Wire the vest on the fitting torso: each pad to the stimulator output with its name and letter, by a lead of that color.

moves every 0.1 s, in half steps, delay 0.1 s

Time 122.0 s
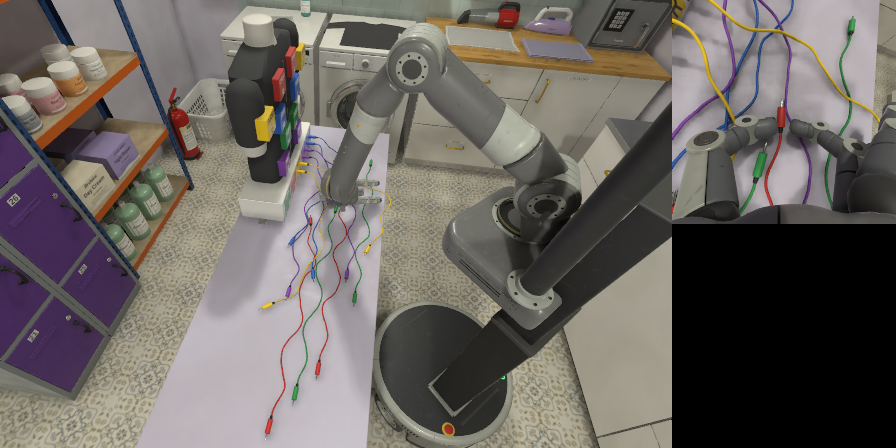C550 R513719467508578562599485506014t500480658i530624657m500517660r470625657e541572415

hold
R502504500
hold
hold
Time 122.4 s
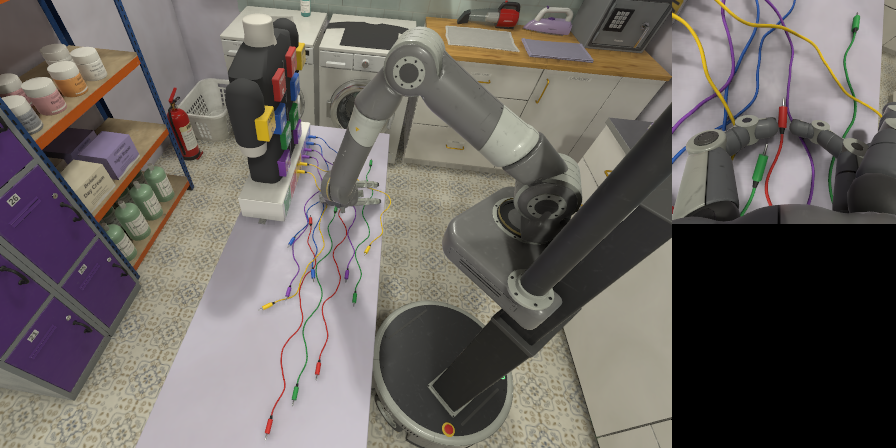C550 R513720467508578562599485507013t500481658i530624657m500517660r470625657e540574415

Rt500504500m500495500
hold
R502502500t500504500m500495500
Rt500504501m500495500
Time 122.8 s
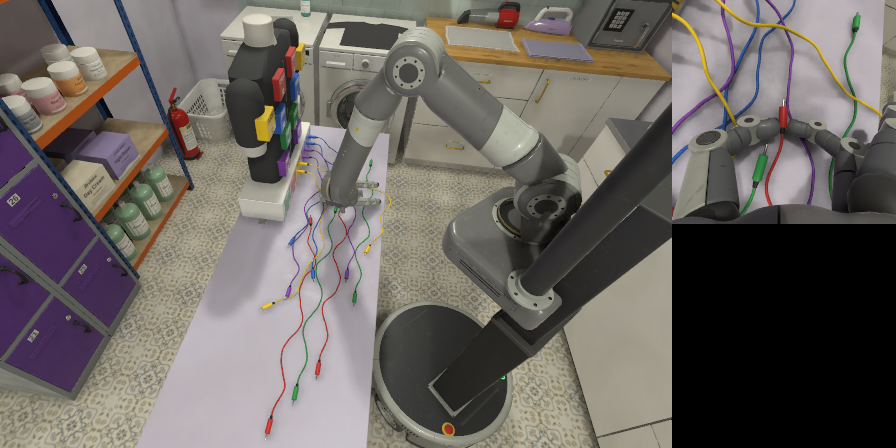C550 R513721467508578562599485507006t500484657i530624657m500513660r470625657e540574415

Rt500498501m500498500
Rt500505497i500497502m500489494r500497503
Rt500512492i500493506m500479486r500493506
Rt500518489i500493506m500472480r500493506
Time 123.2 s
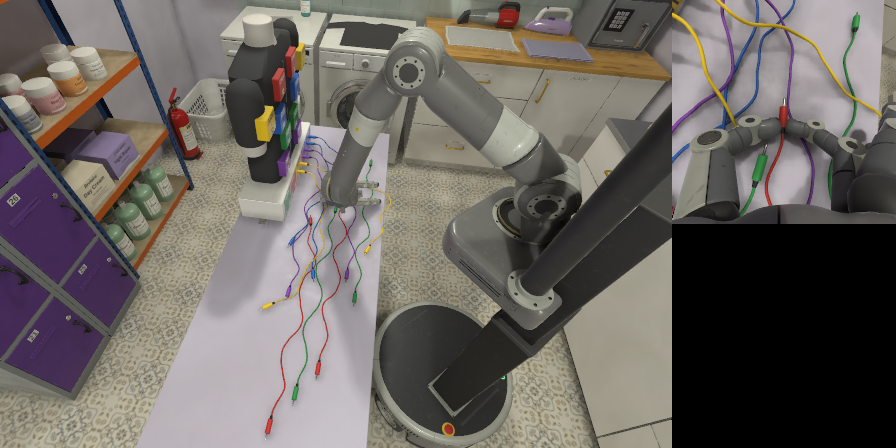C550 R513720467508578562599485507004t500484658i530623658m500512660r470624658e540574415

Ri500492506r500492506
Ri500492506r500492506
R502496500i500492506m500471479r500492506
R502484500t500518488i500492505r500492505
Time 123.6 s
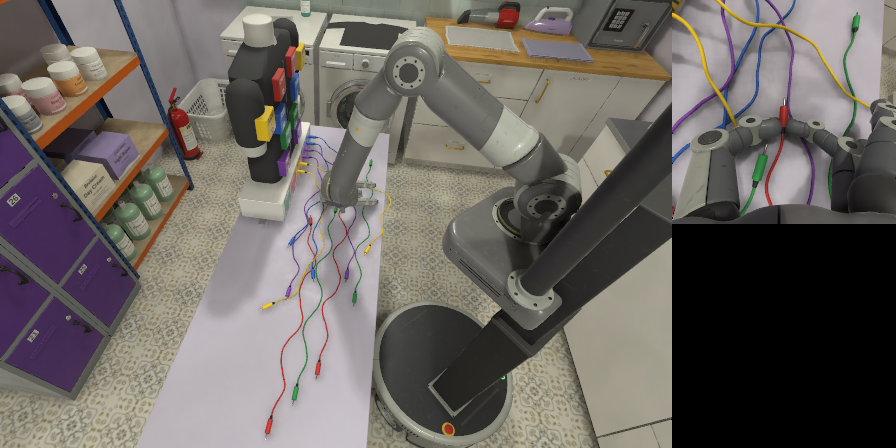C550 R513720467508578562599485507004t500485658i530613666m500512661r470615665e540574415

R500468500t500517489i500492505m500472481r500492505
R500454500t500514491i500492505m500477485r500492505
R500460500t500511494i500492505m500482489r500492505
R500480500t500509495i500492504m500485491r500492505
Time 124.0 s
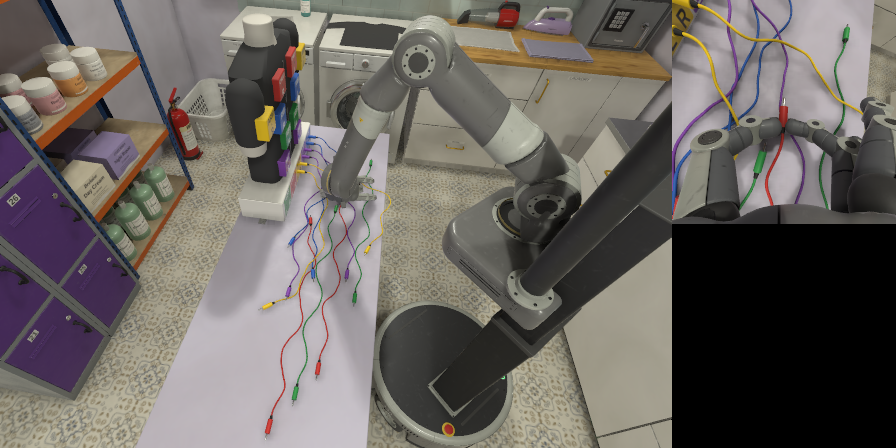C550 R513713467508578562599485507003t500485658i530604672m500512661r470605671e544569414

Ri500494503r500492504
Ri500496502
Ri500496502
R493494504502492498500i500497501r500497501
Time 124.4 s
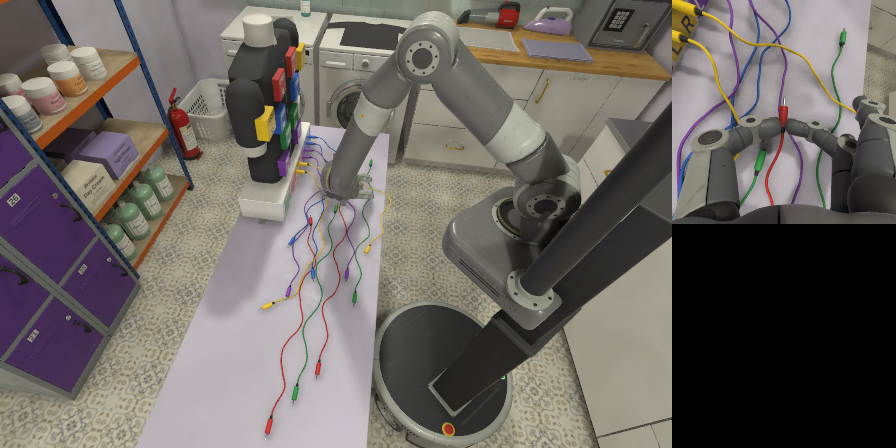C550 R513712467508578562599485507003t500485659i530597675m500512661r470597676e545567414

R479482508505478495500
R472480512509466492500
R472486512510458490500t500511493m500482488
R471492510510456488500t500513492m500479487
